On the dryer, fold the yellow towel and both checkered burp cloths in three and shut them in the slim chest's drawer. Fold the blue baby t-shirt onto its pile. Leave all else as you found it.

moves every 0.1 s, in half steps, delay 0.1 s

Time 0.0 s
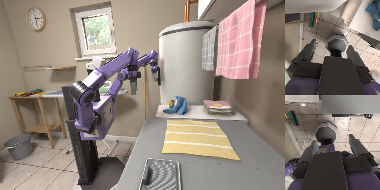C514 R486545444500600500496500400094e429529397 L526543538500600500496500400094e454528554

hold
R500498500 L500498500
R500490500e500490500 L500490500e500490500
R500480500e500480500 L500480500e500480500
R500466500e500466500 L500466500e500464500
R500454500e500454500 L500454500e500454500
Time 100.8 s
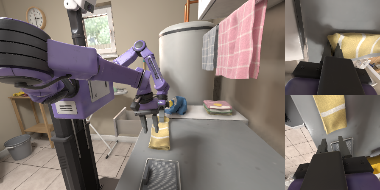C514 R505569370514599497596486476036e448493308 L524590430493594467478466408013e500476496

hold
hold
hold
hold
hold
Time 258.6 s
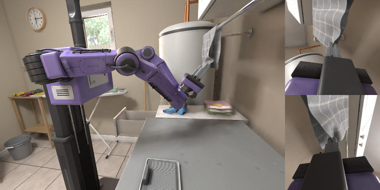C514 R575507401560421485424438519002e485497378 L588510445560421486576562482002e511487481

hold
hold
hold
R500498500
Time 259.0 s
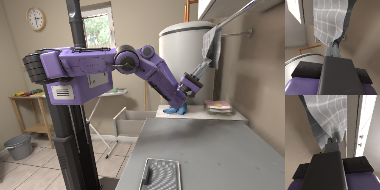C514 R575506401560421485424438519002e485496378 L588510445560421486576562482002e511487481

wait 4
R499504498501500504500 L496502499501500504500
R495510494503500511500 L493504496503500511500
R493518490505500520500 L488508492505500520500
R487524486507500527500 L482510489507500527500
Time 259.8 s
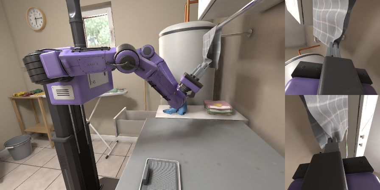C514 R574508401563424484426435518002e485494377 L587510445563424485574565482002e511484481

R484528483508500531500 L479512486508500531500
R481528480509500534500 L477512485509500534500
R481526480508500536500 L476514483508500536500
R481524480510500536500 L474514482508500536500
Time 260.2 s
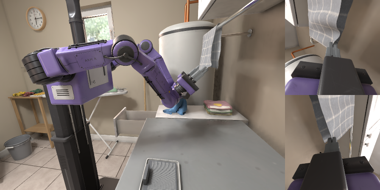C514 R571512398576438482440421515002e484486374 L584513442576438482560579485002e508475479

R479520477510500536500 L475514480510500536500
R478518477510502536500e483438472 L473514480510500536500
R476516474510502536500e480438467 L471514477510500538500
R475516472508500536500 L470514475508498538500
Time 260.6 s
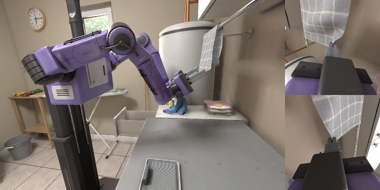C514 R569515395585452479454412511002e482476370 L580514440585452479546588489002e503466475

R473514469508500536500 L469514472508498538500
R472514467508500536500 L469514470508500536500
R470514468510500538500 L467514470510500536500
R470514468510502538500 L469514470510500536500
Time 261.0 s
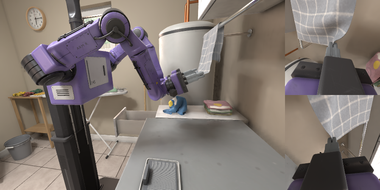C514 R565517390593470478471405507002e478467365 L576517435593470478529595493002e497457471

R469512470510500538500 L467514472510500536500
R469512470510500536500 L469512472510500536500
R470510473510500536500 L470512475510500536500
R472510475508500536500 L471510477510500538500
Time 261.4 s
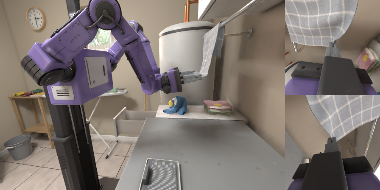C514 R560519385597492477492400502002e473458361 L571519431597491477509600498002e489450468

R473510478508502536500 L471510479508500538500
R475508480508500536500 L472508481508500538500
R474508482510500536500 L472508481508500536500
R474506482510500536500 L474508482510500536500
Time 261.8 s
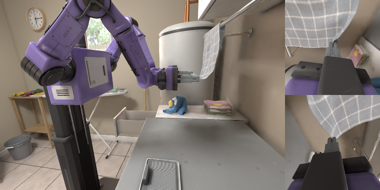C514 R556520382597510476510401498002e466451357 L567520428597511477490599502002e482443469

R474506482510500538500 L474506482510500536500
R473506484510500538500 L474506482510500538500
R473506484510500538500 L473504484510502538500
R473506486510500536500e456474464 L473504486508502538500
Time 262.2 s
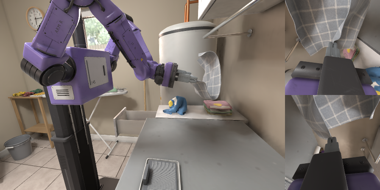C514 R552521380593527477527404494002e460446352 L564521426594527478473596507002e475438470

R472504488510500536500e457476469 L474504488508500538500e454474508
R474502488510500536500e458478471 L472504488508500538500e460478509
R472502490510500536500e459478478 L472502490510500538500e462480508
R471502494510500538500e461480483 L469500491510500536500e460482503
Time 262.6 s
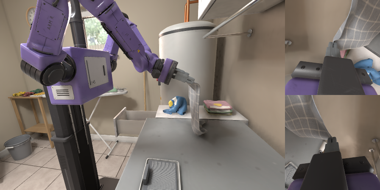C514 R549522378587545479544411490002e453442347 L560522424587546480456589511002e468434471

R468500495510500536500 L468500495510500536500e451484490
R468498497508500536500 L466498494508500536500e444488478
R468494497508500536500 L466494494508500536500e455488489
R467490499509500534500 L469488493507502533500
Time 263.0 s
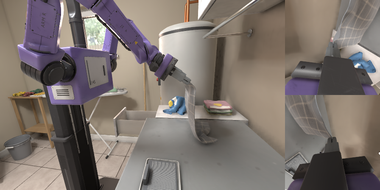C514 R543521377575563481561422486002e448440345 L554521423576563483438577515002e461432469

R465486498510500536500 L466484494506502535500
R465482500510500536500 L463484498508502536500
R462478503510500536500 L460482501508502538500
R461474505510500536500 L458478502510502538500
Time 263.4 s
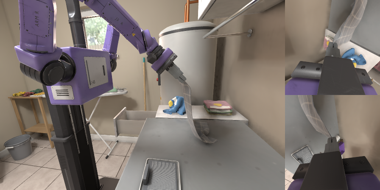C514 R538519377563576484574435482002e444439341 L549519423564576485426565518002e466432481

R455470504510500536500 L453472503509500540500
R453468503510500538500 L451468503510500538500
R451466504510498538500 L450466506510500538500
R450464508510498538500 L450464508510500538500
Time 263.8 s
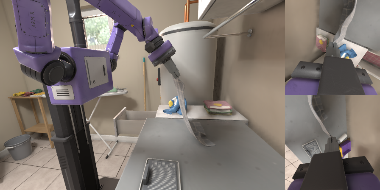C514 R532514377550586488584449480002e441440336 L543514423550586488416551520002e471434492

R447462510508498536500 L447462512510502538500
R444458513508500536500 L444460513508502536500
R440454514507500533500 L438454513509500532500e503506526
R433450516506500529500 L435450516508500529500e505508533
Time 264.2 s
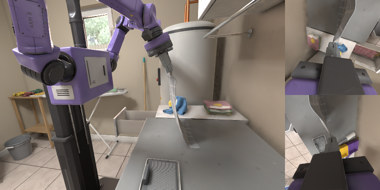C514 R524509379533594492591466478002e439440334 L535509424533594491409534522002e472435497

R427444516507500527500e477494493 L428446519509500528500e511512541
R422440519505500526500e478500483 L423440521507500527500e513516548
R415436521505500526500e484510475 L416436524507500525500e513518548
R413434521505500526500e489514472 L414434525507500525500e512518543
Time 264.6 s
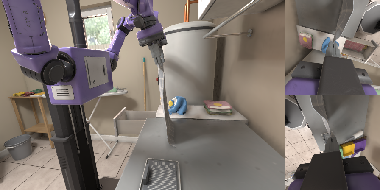C514 R513500381521598495595479478002e436440332 L524500427520598494405521523002e473437503

R420438518503500524500e493516473 L420438525508498523500e512518537
R432448513503500520500e498514477 L432448520507500519500e513516527
R452464509502502515500e503510484 L454464514e510512515
L474480509504500507500
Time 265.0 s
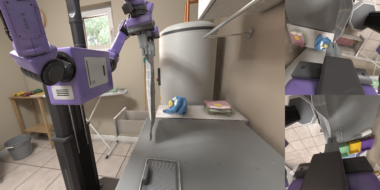C514 R501491384510599498597490477002e435442328 L512491430510599497403510524002e475439509

hold
R498498499499500502500
hold
hold
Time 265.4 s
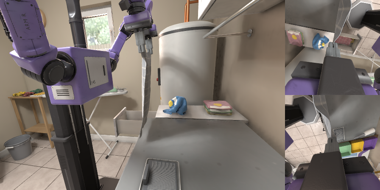C514 R501491384508600498597491477002e435442328 L512491430508600498403509524002e475440509

hold
hold
hold
hold
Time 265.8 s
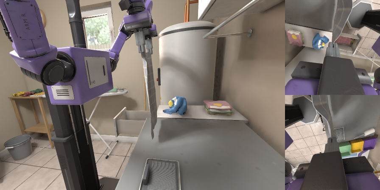C514 R501491384509600498597491477002e435442328 L512490430508600498403509524002e475440509

hold
hold
hold
hold
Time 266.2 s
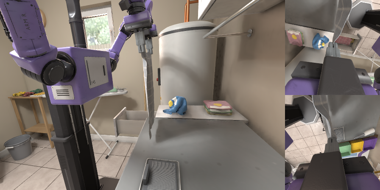C514 R501491384509600498597491477002e435442328 L512490430508600498403509524002e475440509

hold
hold
hold
hold
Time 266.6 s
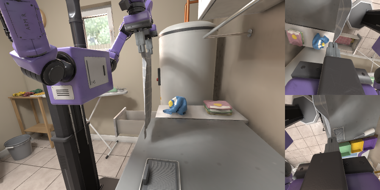C514 R501491384509600498597491477002e435442328 L512491430508600498403509524002e475440509

hold
hold
hold
hold
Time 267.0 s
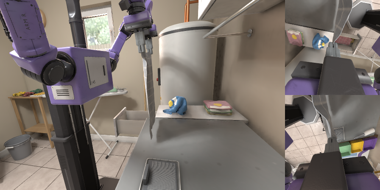C514 R501491384509600498597491477002e435442328 L512491430508600498403509524002e475440509

hold
hold
hold
hold
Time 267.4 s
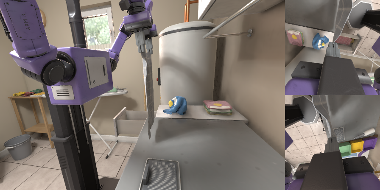C514 R501491384509600498597491477002e435442328 L512491430508600498403509524002e475440509

hold
hold
hold
hold
